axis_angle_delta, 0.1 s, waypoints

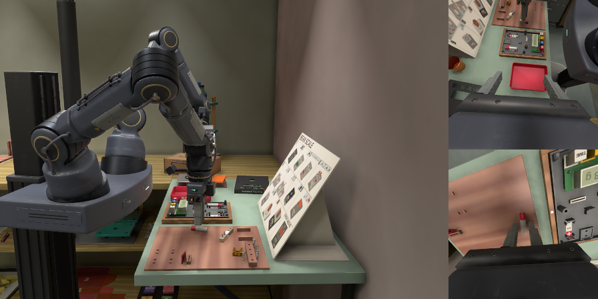R 380 -46 37, 0 0 -100, 0 100 0, 23. L 296 317 159, 14 -69 -71, -98 -20 0, 90. Base. Camera 617 -1023 443, -16 97 -19, 99 17 1

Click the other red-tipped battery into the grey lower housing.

right position: 0.1 0.0 -2.2; rotation: 0.18 -0.02 -0.98 2.1
left position: 0.0 0.0 0.0; rotation: 0.62 0.70 0.36 0.5
base: 0.0 0.0 0.0
